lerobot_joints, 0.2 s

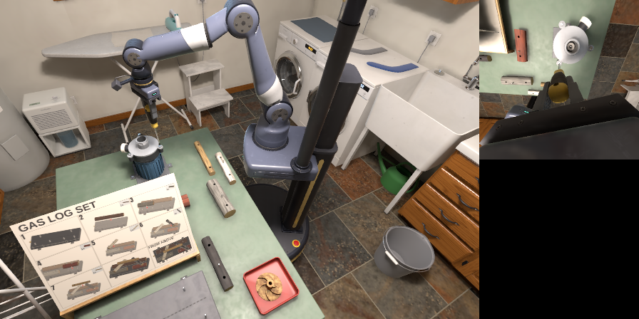R joints -11 30 72 0 77 141, 533 94 1130, 0 1 -100, 77 -64 0, 31. Torso joints 572. Base. Camera 197 848 1724, 0 -68 -74, -100 -4 5
{"j1.pos": -11.0, "j2.pos": 30.3, "j3.pos": 72.3, "j4.pos": 0.4, "j5.pos": 77.0, "j6.pos": 140.8, "grip.pos": 28, "t1.pos": 571.8, "forward.pos": 0.0, "left.pos": 0.0, "turn_left.pos": 0.0}

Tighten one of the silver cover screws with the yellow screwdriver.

{"j1.pos": -11.1, "j2.pos": 30.1, "j3.pos": 71.7, "j4.pos": 0.2, "j5.pos": 78.1, "j6.pos": 123.7, "grip.pos": 20, "t1.pos": 571.9, "forward.pos": 0.0, "left.pos": 0.0, "turn_left.pos": 0.0}
